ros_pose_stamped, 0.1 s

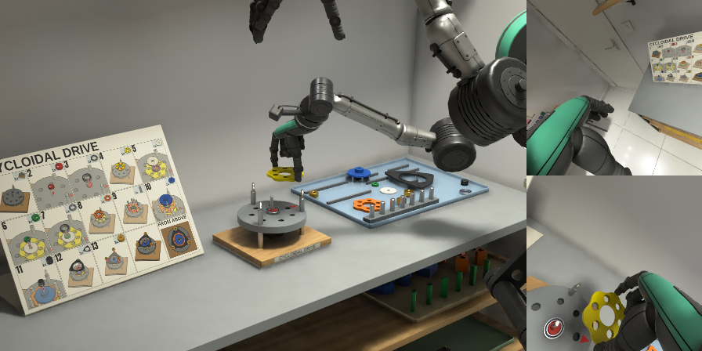R 526 -379 957, 2 -3 -100, 50 -87 3, 55, tips 15 -2 124, 15 93 126, 7 44 67, -10 41 60, -21 40 54. L 540 188 1366, 0 1 -100, -100 0 0, 96, tips 15 12 123, 21 -106 124, 4 -106 125, -13 -107 122, -28 -104 102. Base. Camera 624 1385 1572, -2 -94 -34, -100 3 0
right_pose: {position: {x: 0.5255, y: -0.3789, z: 0.9572}, orientation: {x: 0.966, y: 0.256, z: 0.005, w: 0.014}}
right_gripper: {position: 0.0549}
right_thumb: {thumb_x: 0.0146, thumb_y: -0.0017, thumb_z: 0.1242}
right_index: {index_x: 0.0151, index_y: 0.0928, index_z: 0.1256}
right_middle: {middle_x: 0.0065, middle_y: 0.0436, middle_z: 0.0668}
right_ring: {ring_x: -0.0097, ring_y: 0.0414, ring_z: 0.0600}
right_little: {little_x: -0.0211, little_y: 0.0401, little_z: 0.0541}
left_pose: {position: {x: 0.5401, y: 0.1878, z: 1.3656}, orientation: {x: -0.707, y: 0.707, z: 0.002, w: 0.002}}
left_gripper: {position: 0.0960}
left_thumb: {thumb_x: 0.0151, thumb_y: 0.0120, thumb_z: 0.1231}
left_index: {index_x: 0.0211, index_y: -0.1057, index_z: 0.1242}
left_middle: {middle_x: 0.0040, middle_y: -0.1062, middle_z: 0.1253}
left_ring: {ring_x: -0.0125, ring_y: -0.1069, ring_z: 0.1215}
left_little: {little_x: -0.0281, little_y: -0.1044, little_z: 0.1022}
base: {forward: 0.0000, left: 0.0000, turn_left: 0.000}

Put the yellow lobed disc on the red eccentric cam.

right_pose: {position: {x: 0.5466, y: -0.3411, z: 0.9528}, orientation: {x: 0.954, y: 0.298, z: 0.004, w: 0.004}}
right_gripper: {position: 0.0404}
right_thumb: {thumb_x: 0.0148, thumb_y: 0.0058, thumb_z: 0.1249}
right_index: {index_x: 0.0153, index_y: 0.0857, index_z: 0.1263}
right_middle: {middle_x: 0.0065, middle_y: 0.0436, middle_z: 0.0674}
right_ring: {ring_x: -0.0098, ring_y: 0.0416, ring_z: 0.0598}
right_little: {little_x: -0.0207, little_y: 0.0401, little_z: 0.0539}
left_pose: {position: {x: 0.5402, y: 0.1878, z: 1.3656}, orientation: {x: -0.707, y: 0.707, z: 0.002, w: 0.002}}
